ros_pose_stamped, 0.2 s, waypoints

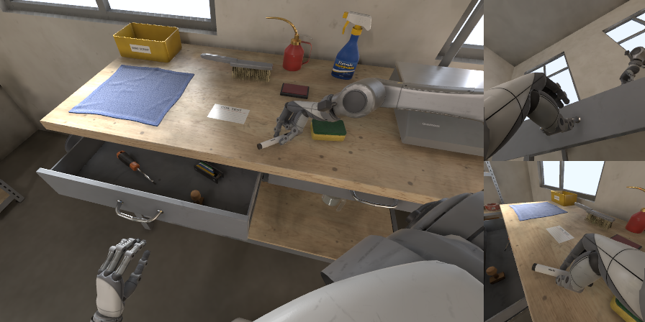R 498 -391 189, 7 50 -86, 99 -11 2, 4, tips 16 34 134, 17 63 135, 7 47 76, -11 43 67. L 445 60 53, 62 -77 -14, -24 -2 -97, 32, tips 15 -26 134, 25 -75 135, 6 -75 135, -11 -75 131. Camera 120 -42 669, 56 -33 -76, -51 -86 0
right_pose: {position: {x: 0.4978, y: -0.3913, z: 0.1890}, orientation: {x: -0.718, y: -0.645, z: -0.201, w: 0.168}}
right_gripper: {position: 0.0043}
right_thumb: {thumb_x: 0.0159, thumb_y: 0.0345, thumb_z: 0.1343}
right_index: {index_x: 0.0171, index_y: 0.0627, index_z: 0.1353}
right_middle: {middle_x: 0.0067, middle_y: 0.0472, middle_z: 0.0756}
right_ring: {ring_x: -0.0111, ring_y: 0.0434, ring_z: 0.0675}
left_pose: {position: {x: 0.4451, y: 0.0596, z: 0.0530}, orientation: {x: -0.320, y: 0.683, z: -0.638, w: 0.153}}
left_gripper: {position: 0.0322}
left_thumb: {thumb_x: 0.0146, thumb_y: -0.0263, thumb_z: 0.1343}
left_index: {index_x: 0.0247, index_y: -0.0745, index_z: 0.1352}
left_middle: {middle_x: 0.0062, middle_y: -0.0750, middle_z: 0.1351}
left_ring: {ring_x: -0.0112, ring_y: -0.0752, ring_z: 0.1313}

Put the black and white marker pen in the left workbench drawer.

right_pose: {position: {x: 0.5057, y: -0.3764, z: 0.2259}, orientation: {x: -0.721, y: -0.640, z: -0.200, w: 0.171}}
right_gripper: {position: 0.0000}
right_thumb: {thumb_x: 0.0169, thumb_y: 0.0415, thumb_z: 0.1321}
right_index: {index_x: 0.0182, index_y: 0.0572, index_z: 0.1331}
right_middle: {middle_x: 0.0067, middle_y: 0.0472, middle_z: 0.0726}
right_ring: {ring_x: -0.0111, ring_y: 0.0434, ring_z: 0.0645}
left_pose: {position: {x: 0.4451, y: 0.0599, z: 0.0530}, orientation: {x: -0.320, y: 0.683, z: -0.638, w: 0.153}}
left_gripper: {position: 0.0326}
left_thumb: {thumb_x: 0.0146, thumb_y: -0.0260, thumb_z: 0.1340}
left_index: {index_x: 0.0247, index_y: -0.0752, index_z: 0.1360}
left_middle: {middle_x: 0.0063, middle_y: -0.0753, middle_z: 0.1352}
left_ring: {ring_x: -0.0112, ring_y: -0.0759, ring_z: 0.1314}
